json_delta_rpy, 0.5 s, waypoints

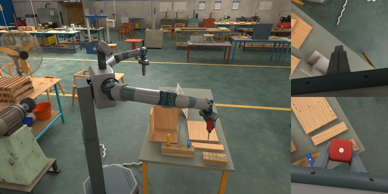R 755 -501 347, 45 20 -87, 39 -92 0, 42. L 559 421 482, 1 0 -100, -28 96 0, 0. Base. Camera -179 -1526 1220, 32 84 -44, 93 -37 -1

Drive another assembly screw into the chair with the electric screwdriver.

{"right": {"position": {"x": 35.6, "y": -53.5, "z": -106.4}, "rotation": {"roll": 0.0, "pitch": -0.2, "yaw": -7.5}, "grip": 0.25}, "left": {"position": {"x": -0.2, "y": 0.4, "z": -0.1}, "grip": 0.04}, "base": {"forward": 0.0, "left": 0.1, "turn_left": 0.0}}
